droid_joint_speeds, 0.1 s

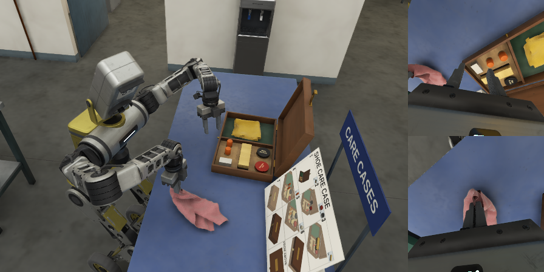R joints 123 25 -109 118 110 -73 86, 354 -56 81, 9 0 -100, 0 100 0, 2. L joints 121 67 -93 121 110 -95 22, 364 245 163, 16 -11 -98, 57 82 0, 50. Torso joints 281. Base. Camera 744 -717 1037, -30 69 -66, 91 42 3

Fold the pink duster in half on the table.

[-0.02, -0.03, -0.10, 0.25, 0.10, 0.17, 0.17, 1.00, 0.02, -0.01, 0.01, -0.02, 0.02, -0.02, 0.00, 0.55, -0.011, 0.000, 0.000, 0.00]
